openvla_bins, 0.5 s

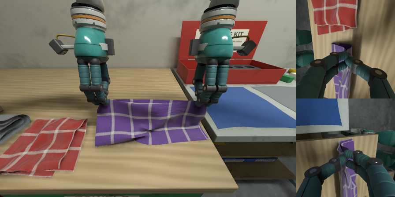R 134 3 262, -1 95 32, 1 32 -95, 0, tips 0 -7 144, 12 4 146, -12 6 146. L -116 1 263, -1 94 33, -1 -33 94, 0, tips 0 8 144, 12 -3 146, -12 -4 146. Base. Head 0 33. Camera 1056, 0 -84 -54

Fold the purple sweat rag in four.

128 132 153 117 129 127 0 128 128 128 128 128 128 128 128 128 128 133 153 117 128 128 0 128 128 128 128 128 128 128 128 128 128 128 128 128 128
